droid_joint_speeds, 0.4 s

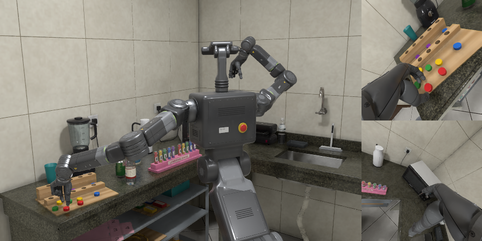R joints 126 63 -72 101 -88 106 -142, 390 -328 540, 0 0 -100, 100 0 0, 96, tips 15 -12 123, 21 106 124, 4 106 125, -13 107 122, -28 104 102. L joints 112 131 -120 72 114 -49 -60, 87 731 54, 1 0 -100, -98 -20 -1, 34, tips 15 -22 125, 24 -71 126, 6 -71 126, -10 -40 66, -22 -39 60. Torso joints 327. Base. Camera -1383 804 681, 90 -39 -19, -40 -92 -1

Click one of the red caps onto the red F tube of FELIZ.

[0.00, 0.00, 0.00, 0.00, 0.00, 0.00, 0.00, 0.00, 0.000, 0.000, 0.000, 0.000, 0.000, 0.000, 0.000, 0.000, 0.000, 0.000, 0.000, 0.000, 0.000, 0.000, 0.000, 0.12, -0.04, -0.16, -0.09, -0.02, 0.05, -0.03, 0.65, 0.000, 0.000, 0.000, 0.000, 0.000, 0.000, 0.000, 0.000, 0.000, 0.000, 0.000, 0.000, 0.000, 0.000, 0.000, 0.000, 0.000, 0.000, 0.000]
